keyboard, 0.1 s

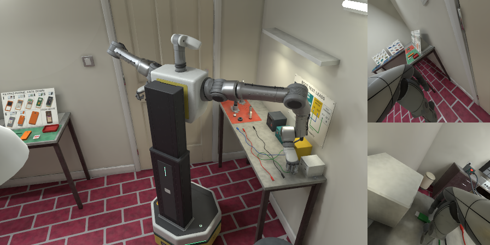R 582 1084 1124, 2 100 -3, -4 -3 -100, 14, tips 16 29 122, 18 72 123, 7 47 80, -11 44 71. L -367 912 1800, -5 100 8, 100 5 1, 15, tips 16 -29 122, 18 -73 124, 7 -47 80, -11 -43 71. Base. Camera 1894, -3 53 85, 100 5 0

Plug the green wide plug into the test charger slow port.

R> a1 f5 L> x1
